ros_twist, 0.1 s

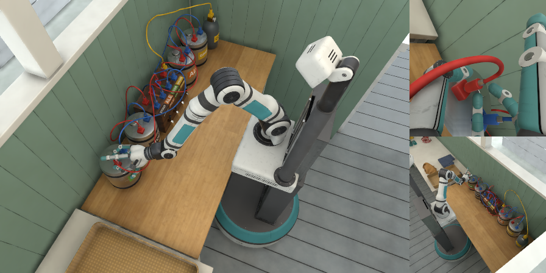R 641 384 238, 84 43 -32, 46 -89 0, 38, tips 0 -26 146, 101 -33 139, 15 22 146, -17 23 145, -110 -36 130. Base. Camera 62 758 1395, 20 -47 -86, -92 -38 0

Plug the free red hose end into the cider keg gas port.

twist: {linear: {x: 0.004, y: -0.001, z: 0.025}, angular: {x: -0.48, y: 0.85, z: 0.31}}
gripper: {position: 0.037}
thumb: {thumb_x: 0.000, thumb_y: 0.000, thumb_z: 0.000}
index: {index_x: 0.000, index_y: 0.000, index_z: 0.000}
middle: {middle_x: 0.000, middle_y: 0.000, middle_z: 0.000}
ring: {ring_x: 0.000, ring_y: 0.000, ring_z: 0.000}
little: {little_x: 0.000, little_y: 0.000, little_z: 0.000}
cmd_vel: {linear: {x: 0.000, y: 0.000}, angular: {z: 0.00}}
